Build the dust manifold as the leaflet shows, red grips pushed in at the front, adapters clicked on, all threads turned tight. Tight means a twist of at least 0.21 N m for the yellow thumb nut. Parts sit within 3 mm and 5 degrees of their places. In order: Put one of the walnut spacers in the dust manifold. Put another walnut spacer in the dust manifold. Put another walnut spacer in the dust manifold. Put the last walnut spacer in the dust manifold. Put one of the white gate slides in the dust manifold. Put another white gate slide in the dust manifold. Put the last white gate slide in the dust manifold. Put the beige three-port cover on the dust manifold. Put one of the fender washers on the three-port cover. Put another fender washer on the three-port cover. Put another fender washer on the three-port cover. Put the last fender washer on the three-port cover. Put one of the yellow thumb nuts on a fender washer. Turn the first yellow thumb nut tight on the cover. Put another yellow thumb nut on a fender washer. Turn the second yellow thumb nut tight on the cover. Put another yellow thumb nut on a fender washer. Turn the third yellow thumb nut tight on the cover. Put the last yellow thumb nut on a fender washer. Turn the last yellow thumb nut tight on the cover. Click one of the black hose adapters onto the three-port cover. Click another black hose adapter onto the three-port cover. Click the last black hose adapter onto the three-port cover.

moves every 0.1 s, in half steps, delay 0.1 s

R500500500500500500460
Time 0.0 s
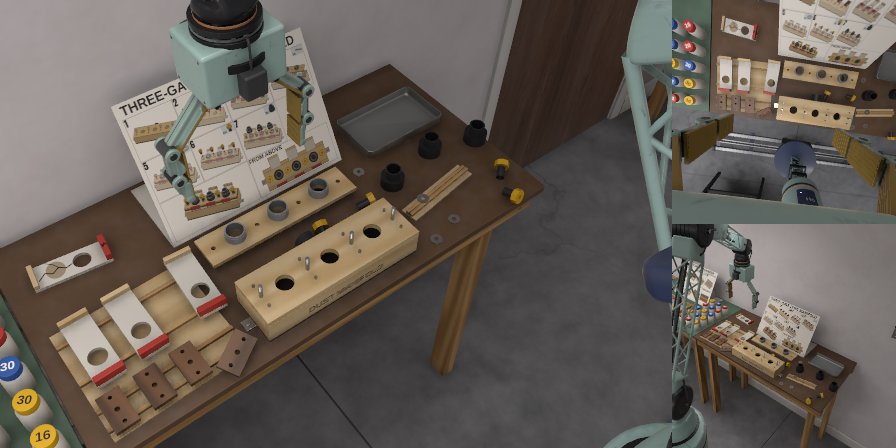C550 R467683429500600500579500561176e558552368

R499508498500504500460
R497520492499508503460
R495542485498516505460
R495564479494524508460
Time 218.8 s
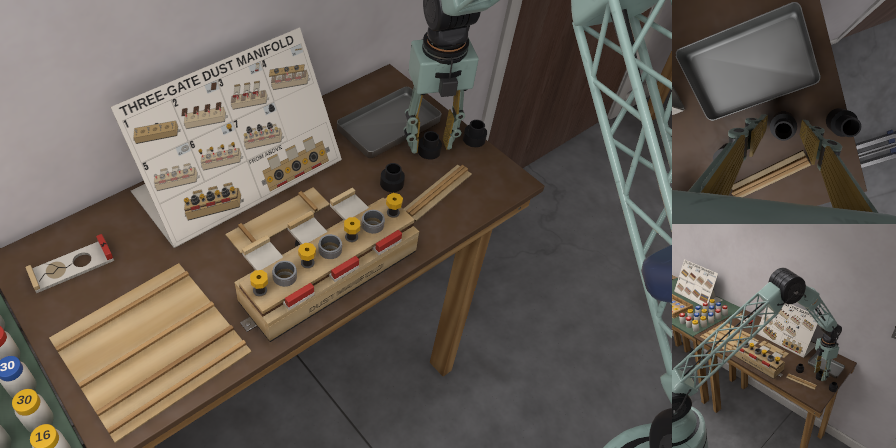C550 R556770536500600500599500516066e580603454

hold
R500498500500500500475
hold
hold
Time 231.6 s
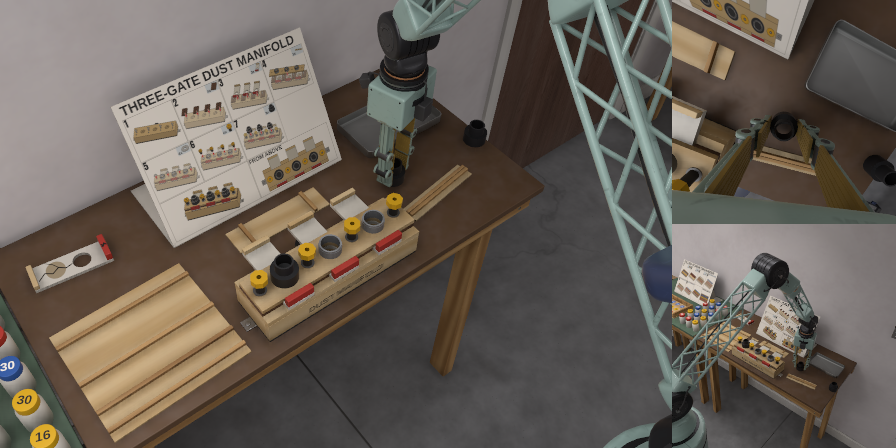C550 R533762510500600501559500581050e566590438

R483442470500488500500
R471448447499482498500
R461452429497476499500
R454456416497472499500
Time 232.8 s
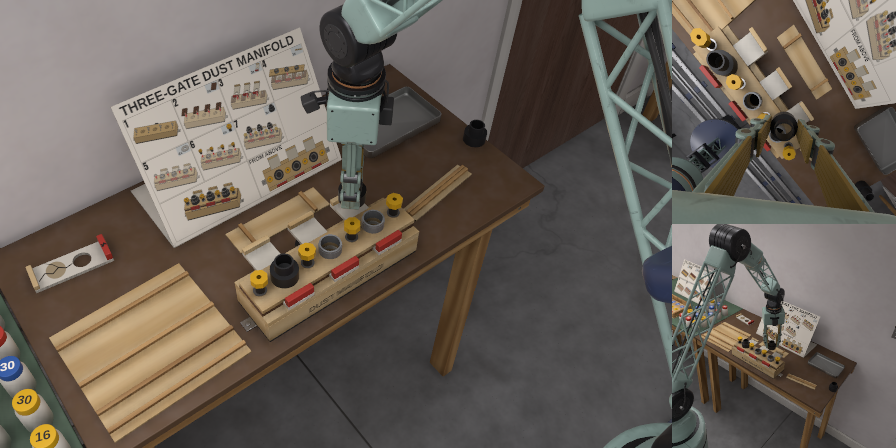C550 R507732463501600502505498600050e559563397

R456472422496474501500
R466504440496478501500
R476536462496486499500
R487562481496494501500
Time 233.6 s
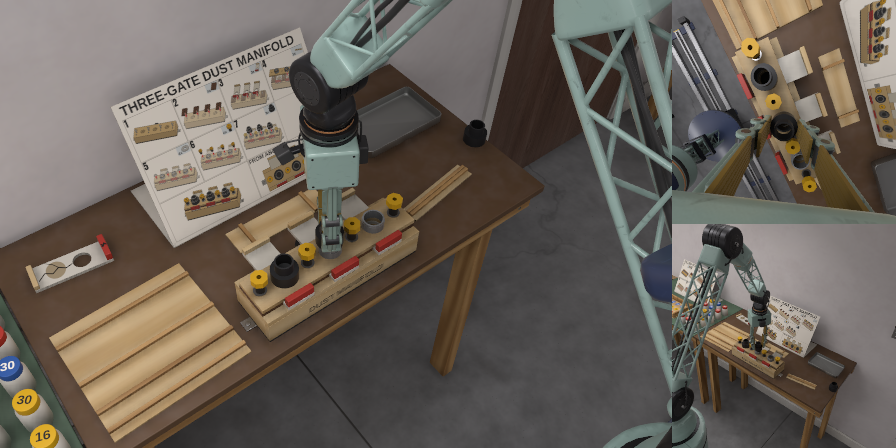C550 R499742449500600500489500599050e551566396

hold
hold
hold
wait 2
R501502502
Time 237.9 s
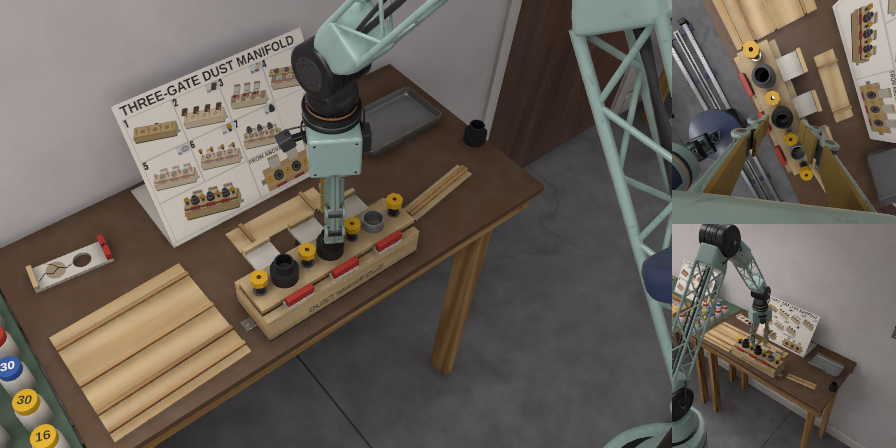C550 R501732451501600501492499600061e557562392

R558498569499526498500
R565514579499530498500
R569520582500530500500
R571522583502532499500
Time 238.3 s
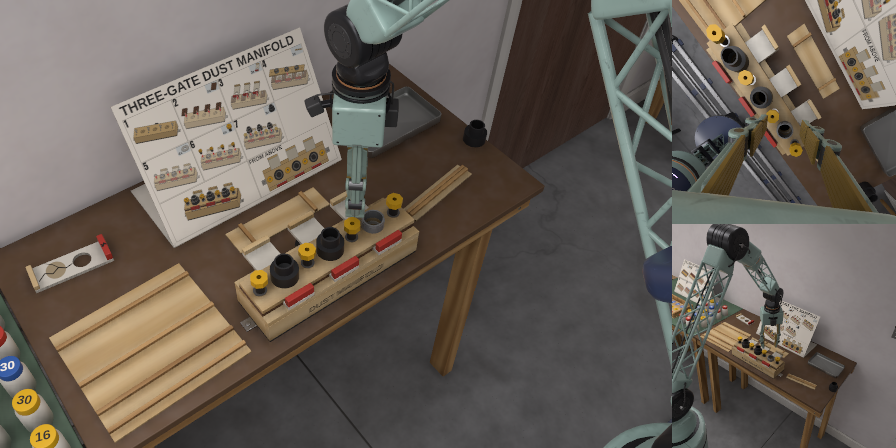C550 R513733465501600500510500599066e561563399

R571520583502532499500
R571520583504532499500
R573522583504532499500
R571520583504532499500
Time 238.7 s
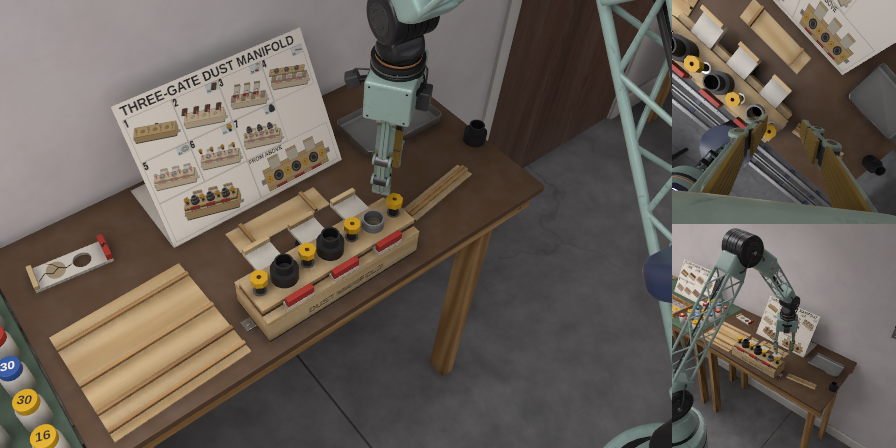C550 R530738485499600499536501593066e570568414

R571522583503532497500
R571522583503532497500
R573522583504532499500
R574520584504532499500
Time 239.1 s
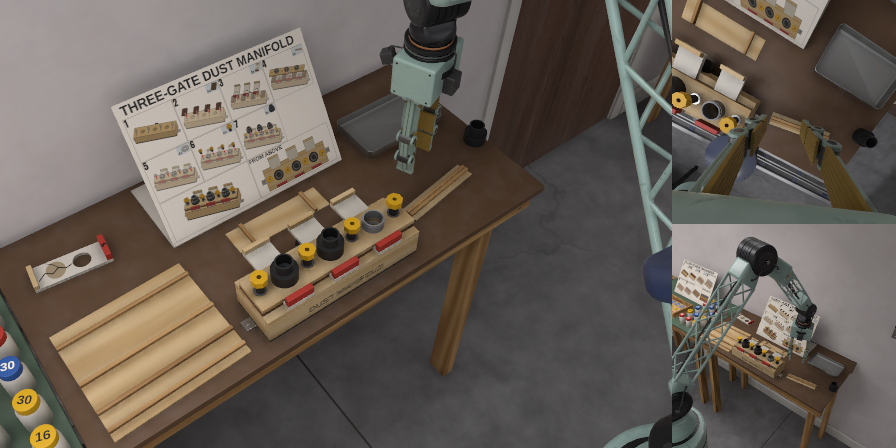C550 R543742500500600498555501584066e575573423

R572520585504532499500
R569522584503532497500
R571522583503530497500
R571522583504530499500
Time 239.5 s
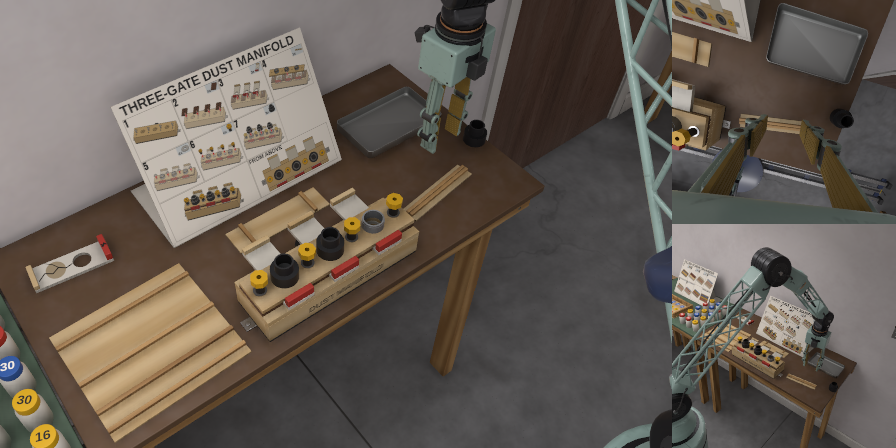C550 R558746518499600498573502568066e583580435

R573522583504532499500
R571520583504532499500
R565524579504530499500
R560528570506528498500
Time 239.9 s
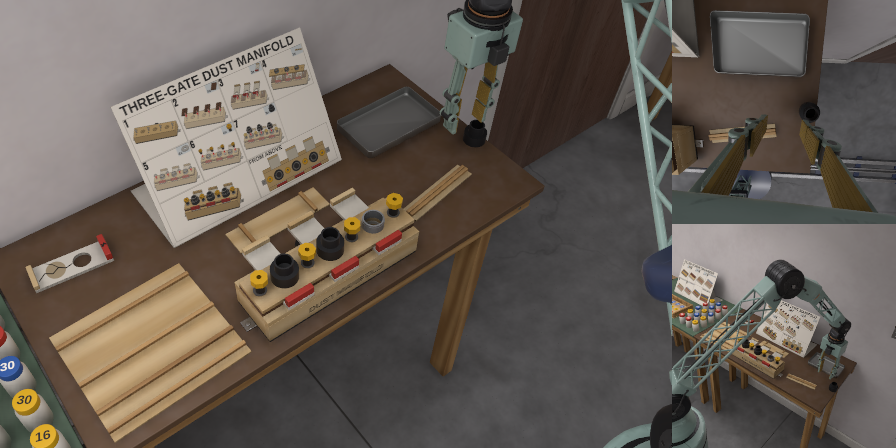C550 R575750538499600498588502547066e594592449

R544530554505522496500
R526528533503512497500
R512520515504504499500
R504510505
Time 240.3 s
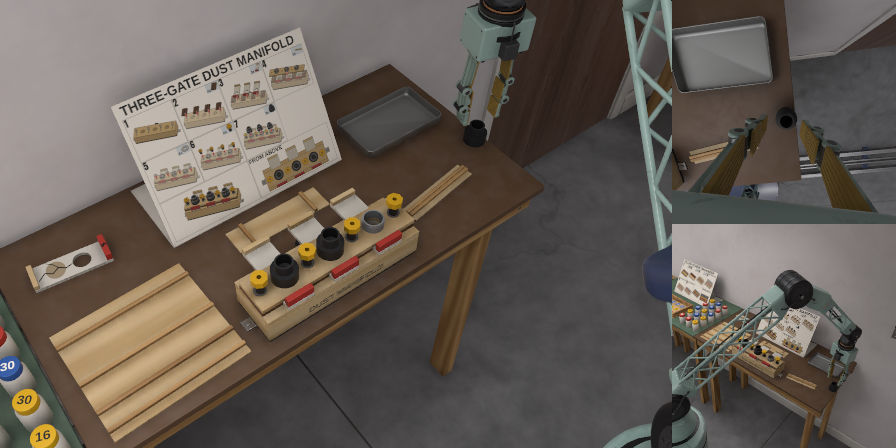C550 R582756546499600498593501538066e597599455

hold
hold
hold
R502514499502502499500
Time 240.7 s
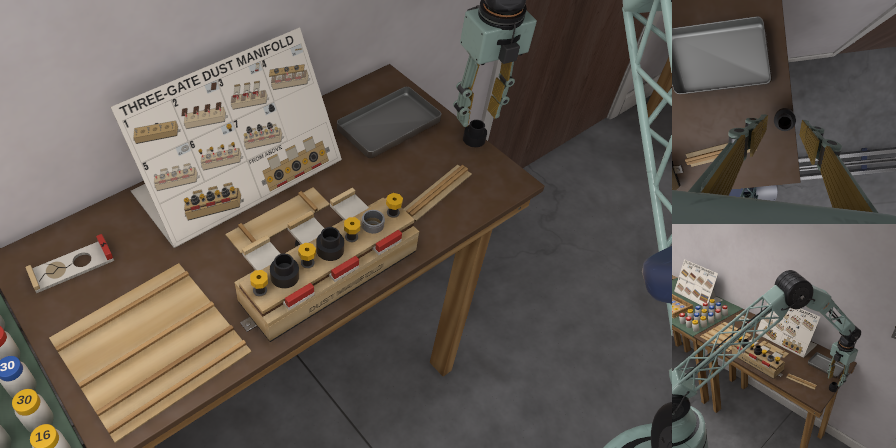C550 R582756546500600500593501538066e597598455

R502530499
R503550501
R503558501
R502550499
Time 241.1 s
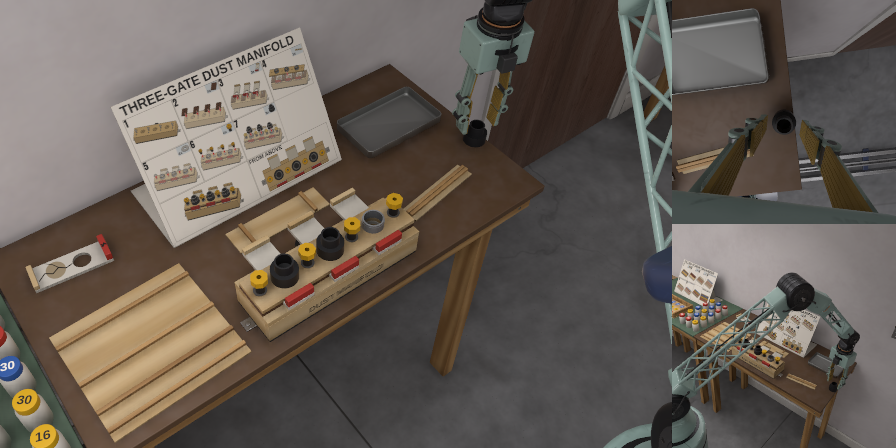C550 R582765546500600500593500537066e597603458

R500532500502500499500
R499512498
hold
hold
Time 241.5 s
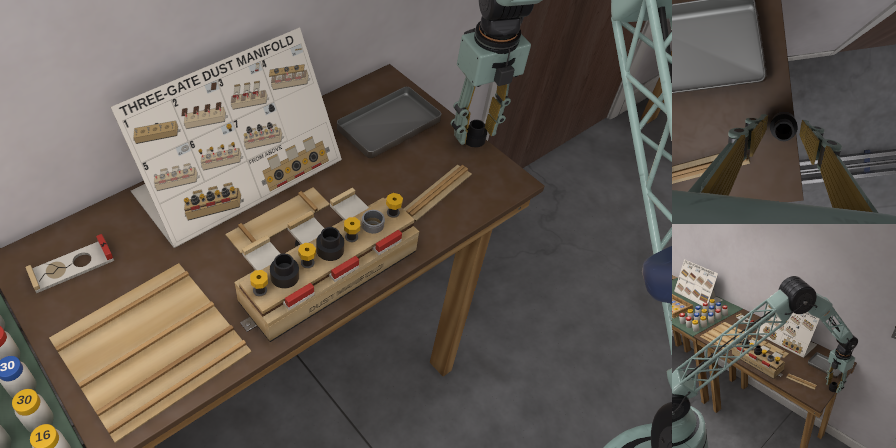C550 R582770546500600501593500537066e596605460

R500500500500500500475
hold
hold
hold
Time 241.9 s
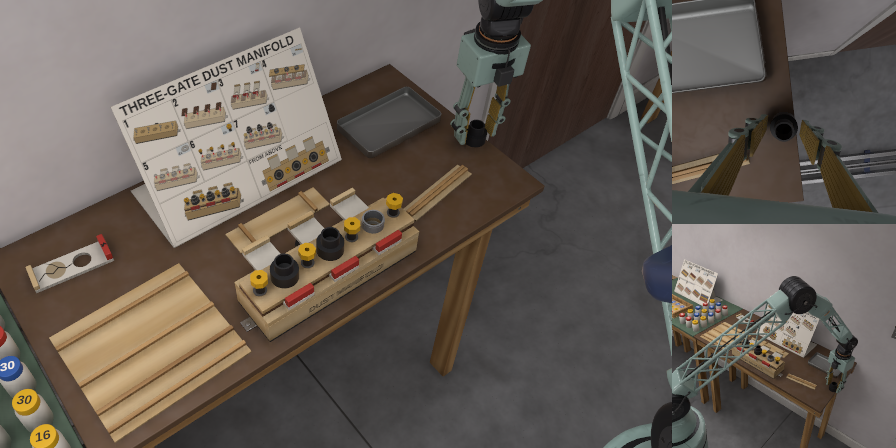C550 R582770546500600501593500537055e596605460

hold
hold
R500498500
R500490500
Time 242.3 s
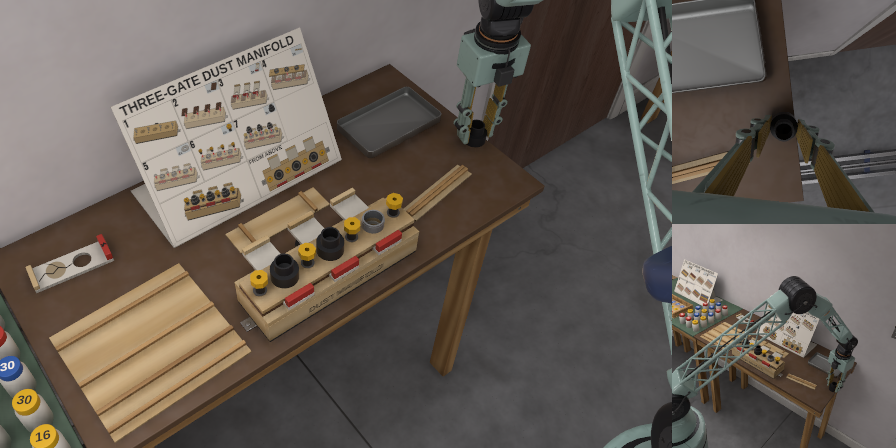C550 R582770546500600501593500537050e596605460

R500478500
R500460500
R497444497
R485440482499504498500
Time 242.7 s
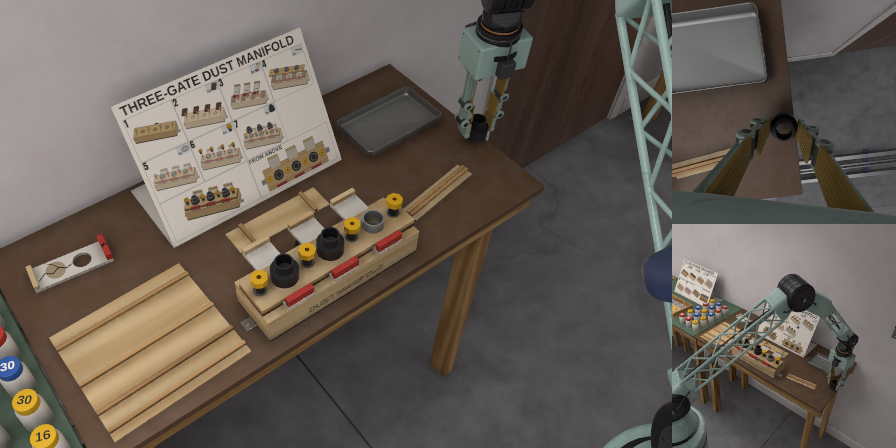C550 R582764546500600501593500537050e596602458

R473446465499510498500
R455456444499516498500
R442462425498520501500
R435466417496522501500
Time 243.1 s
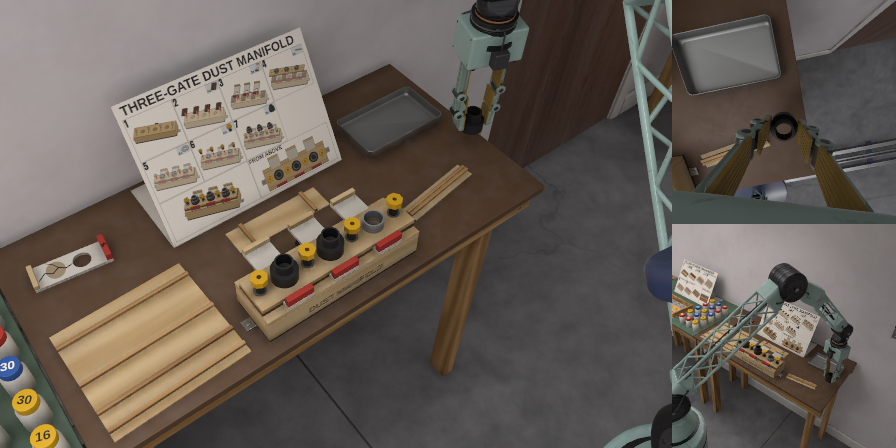C550 R573752534501600502596499526050e592589446

R434466415496524501500
R434468413496524501500
R434468413496524501500
R432466414494522502500
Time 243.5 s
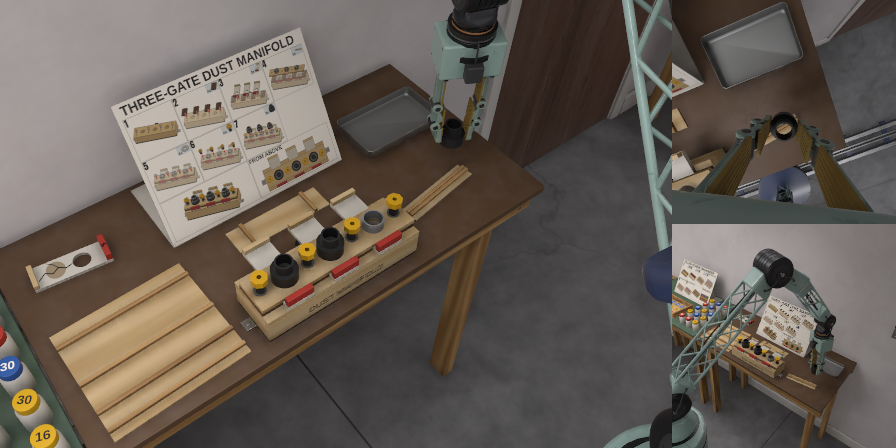C550 R559745516501600503600499509050e584578432

R432466414494522502500
R432468414494524502500
R432468414496524501500
R433468415496524501500
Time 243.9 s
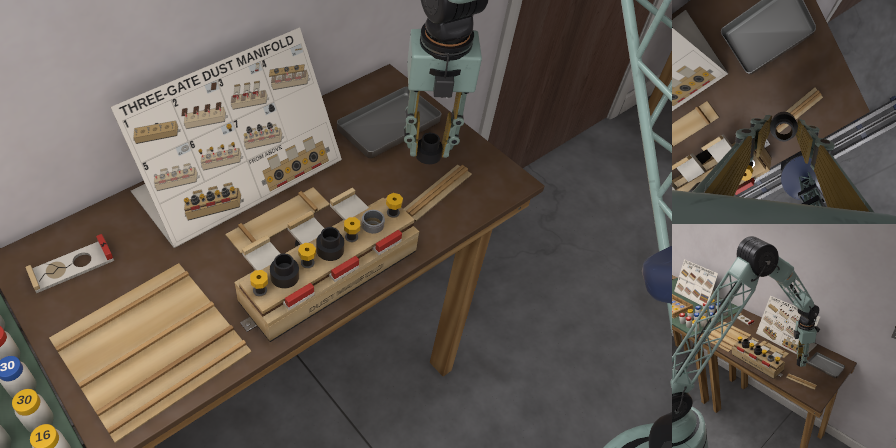C550 R545738497501600503600499491050e578569419

R432466414496524501500
R434468413494524502500
R432468414494522502500
R433472417494522502500
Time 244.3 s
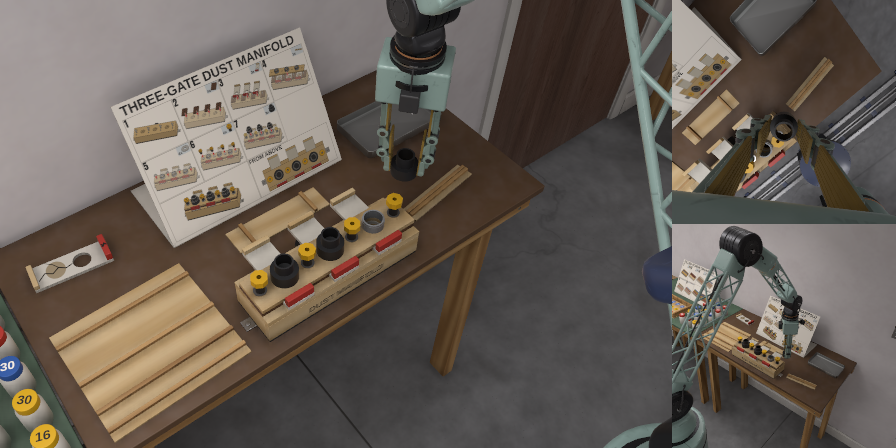C550 R531731479501600503597500474050e572562405

R436478420496522501500
R450504435496518501500
R465534455497512503500
R480564479495506504500
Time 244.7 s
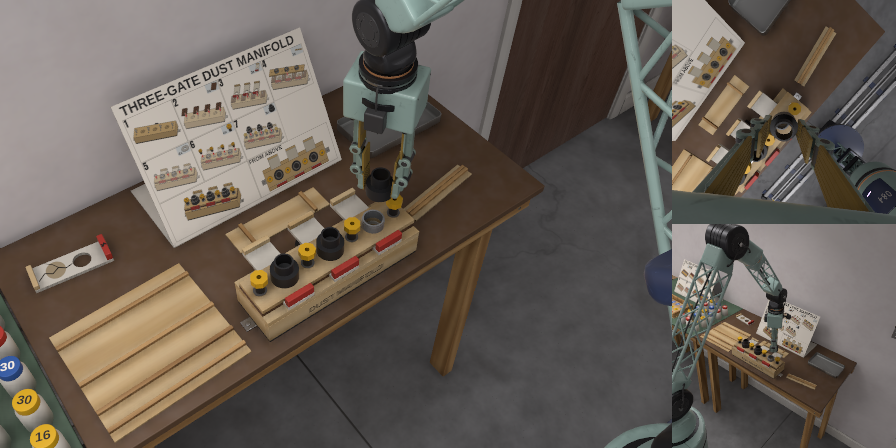C550 R520731465501600502592500461050e567560398

R494572494
R499556503
R501532502
R501510497
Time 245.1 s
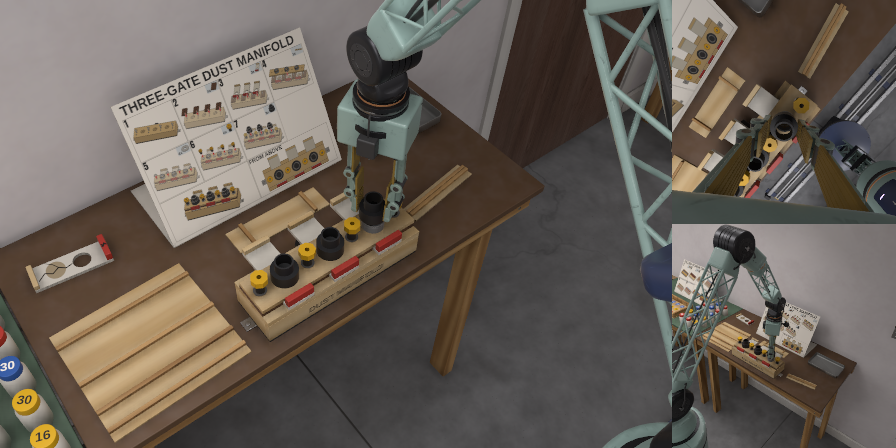C550 R519743464500600500592500460050e562566405

hold
hold
hold
hold
hold
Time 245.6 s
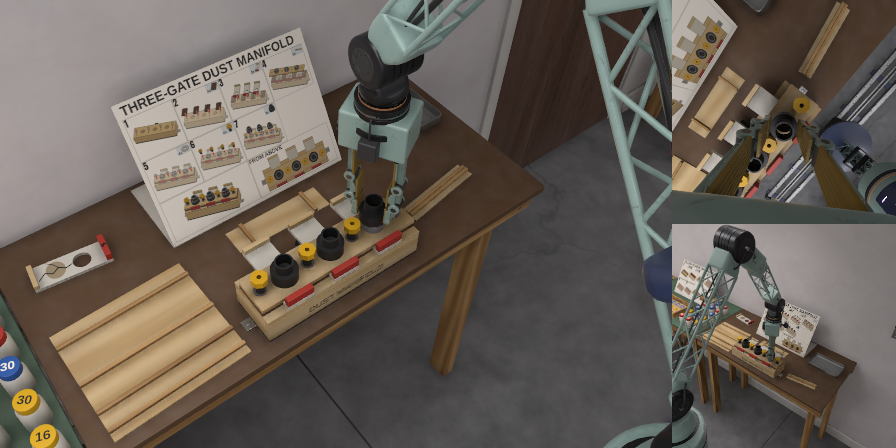C550 R519743464500600500592500461050e562566404

R503502501
R503506501
R502508499498500501500
R502508499
R500504500
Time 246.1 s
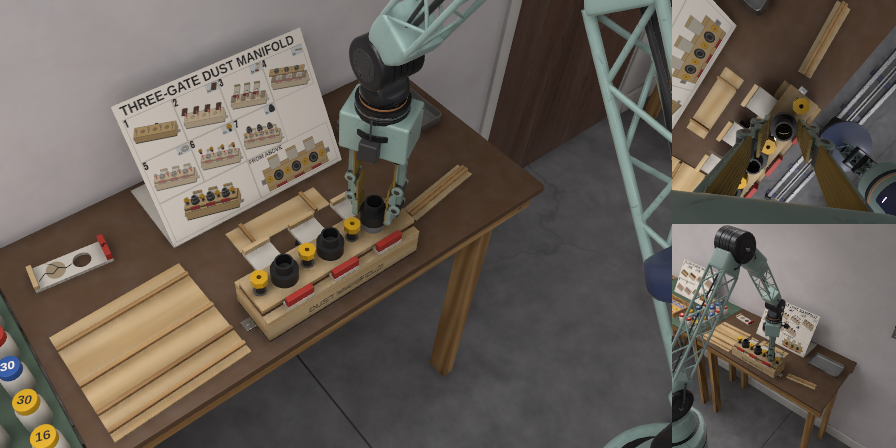C550 R520744464500600500592500461050e562567406

hold
hold
hold
R500504500
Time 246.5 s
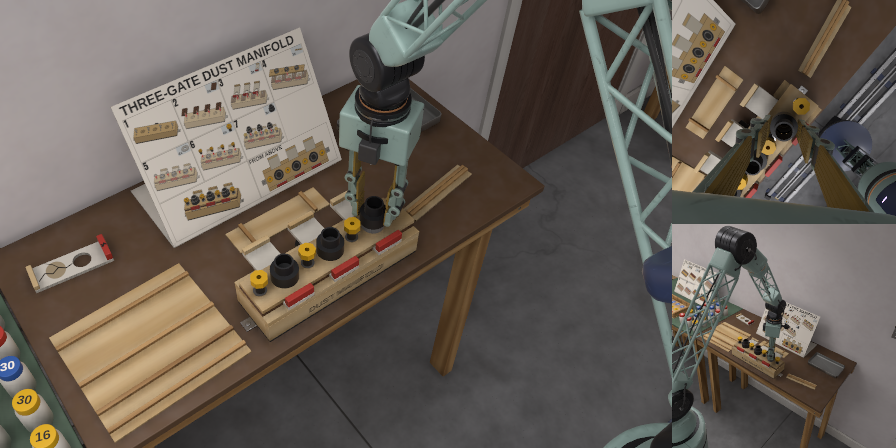C550 R520745464500600500592500461050e562567406

R500508500
R500516500
R500520500
R499524498
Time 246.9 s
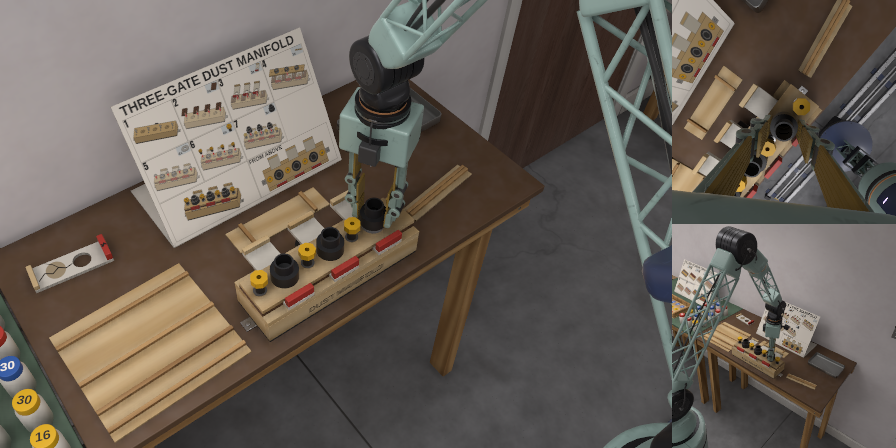C550 R520747464500600500592500461050e561568407

R500524500
R500520500
R500522500
hold
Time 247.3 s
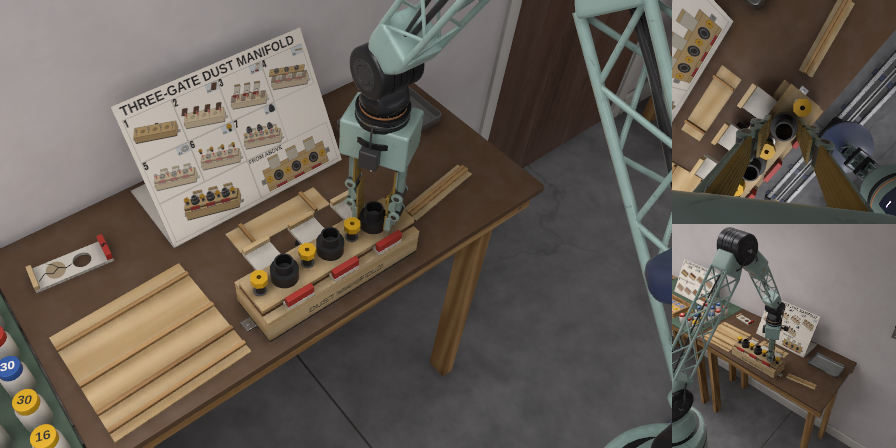C550 R520749464500600500592500461050e560569408

hold
R499510498
R499506498
R500502500
R500498500
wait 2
R500498500499500498511
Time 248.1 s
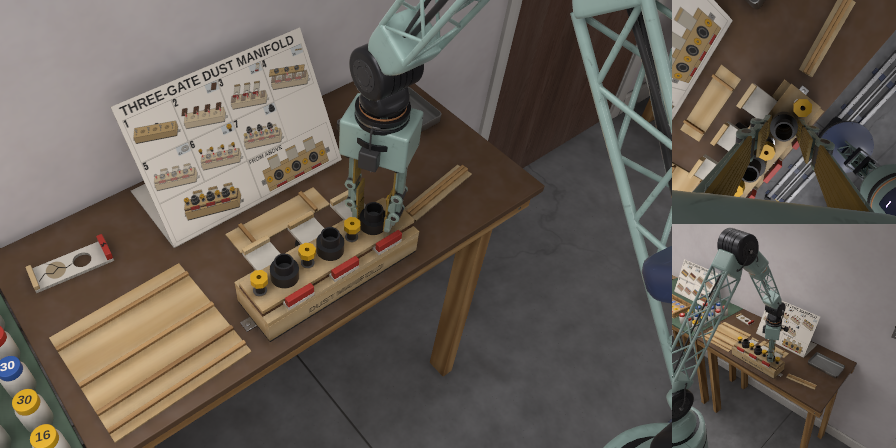C550 R520749464500600500592500461050e560569408

hold
R499498498500500500500
hold
R500494500
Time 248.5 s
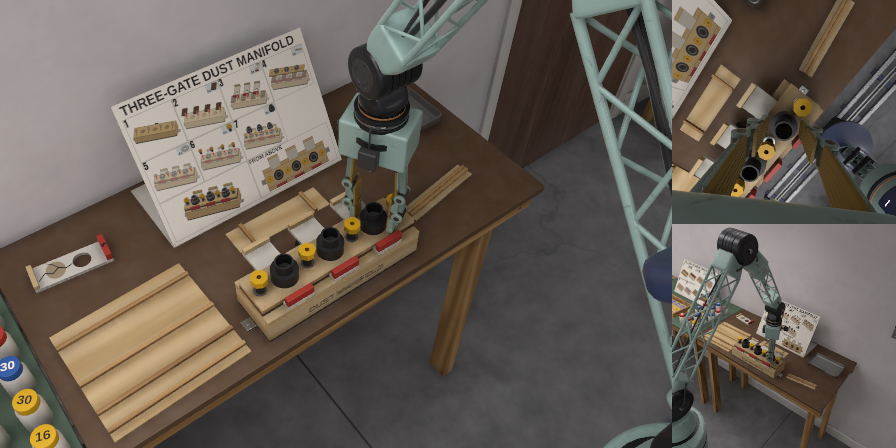C550 R520749464500600500592500461061e560569408

R501486502
R500470500
R500452500
R504434492
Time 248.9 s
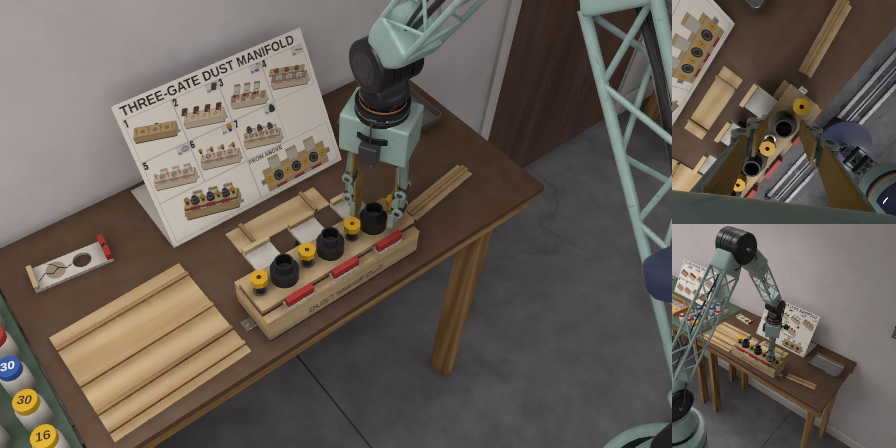C550 R520743464500600500592500461061e563566404

R511424483
R519420474499500498524
R528418465
R525432464
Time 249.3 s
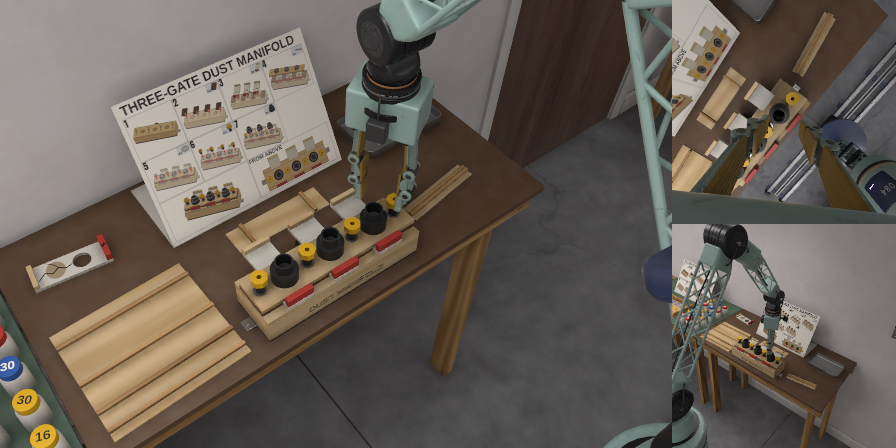C550 R523726459500600501592500460070e571556392

R520452472
R512476485497500499500
hold
hold
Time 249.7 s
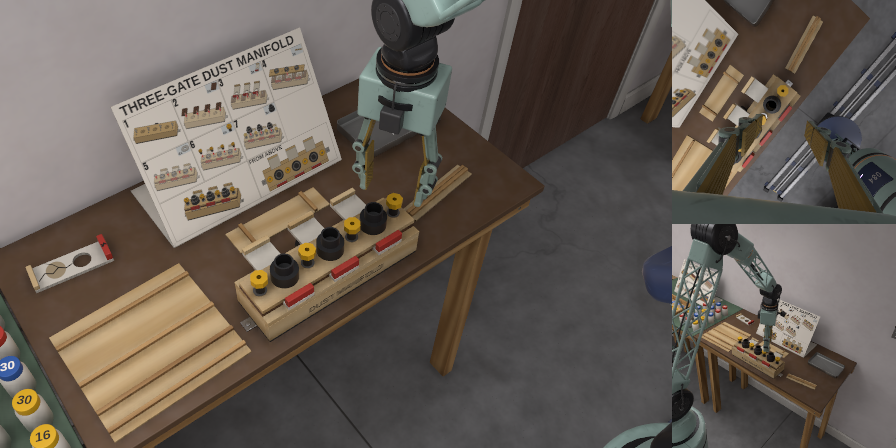C550 R527718455500600501592500460085e576552385

hold
hold
hold
hold
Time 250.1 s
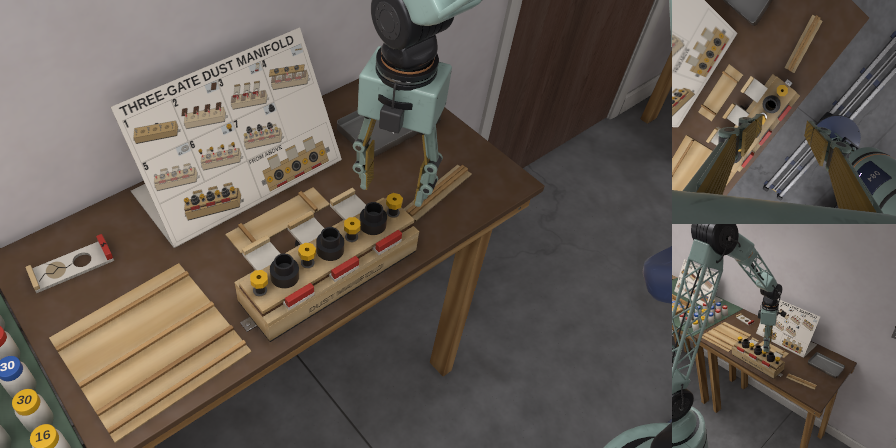C550 R526719455500600500592500460085e576552386

hold
hold
hold
hold
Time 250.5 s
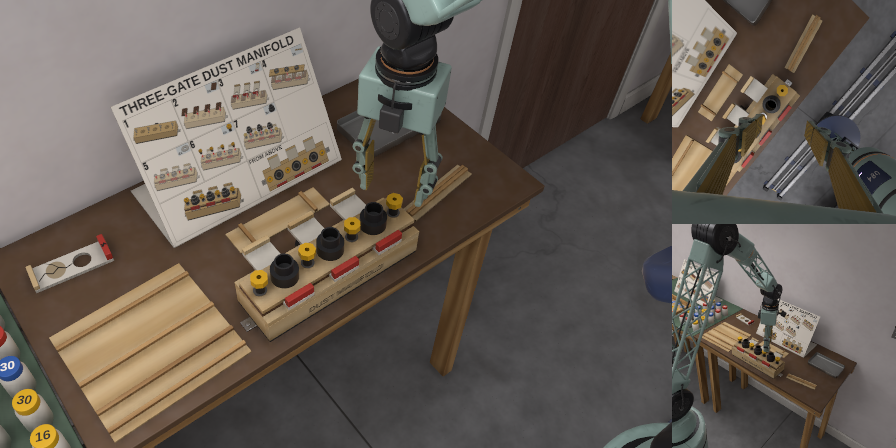C550 R526719455500600500592500460085e576552386

hold
hold
hold
hold
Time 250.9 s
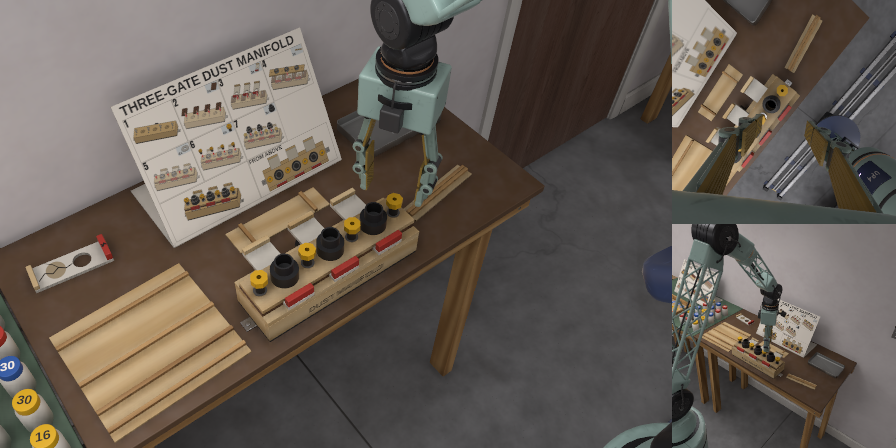C550 R526719455500600500592500460085e576552386

done
